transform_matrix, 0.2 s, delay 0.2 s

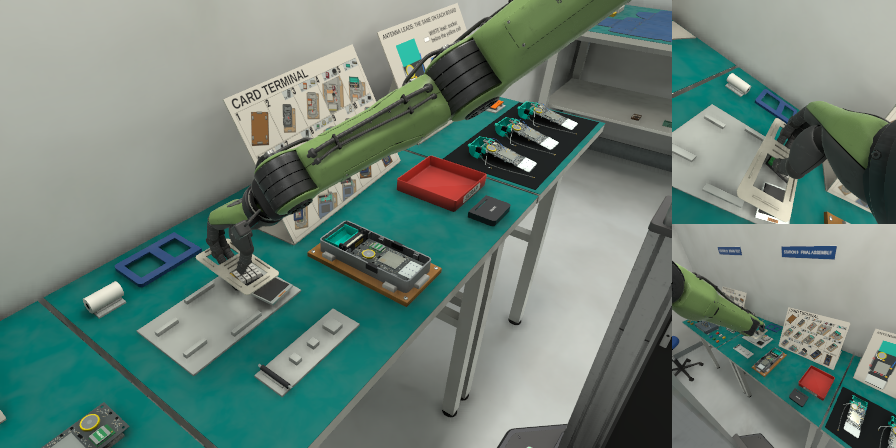R 389 -635 899, 0 -7 -100, 0 -100 7, 22, tips 15 30 124, 23 66 125, 6 66 125, -10 43 56. Base. Camera 804 -77 1443, -63 -52 -57, -64 77 0
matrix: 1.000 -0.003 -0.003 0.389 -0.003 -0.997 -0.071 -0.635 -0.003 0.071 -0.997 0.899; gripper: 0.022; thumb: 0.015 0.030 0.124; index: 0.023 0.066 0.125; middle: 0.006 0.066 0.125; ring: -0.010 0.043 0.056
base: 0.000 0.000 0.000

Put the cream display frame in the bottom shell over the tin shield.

matrix: 1.000 0.007 0.003 0.310 0.007 -0.992 -0.125 -0.602 0.002 0.125 -0.992 0.895; gripper: 0.007; thumb: 0.016 0.040 0.122; index: 0.023 0.062 0.123; middle: 0.007 0.061 0.124
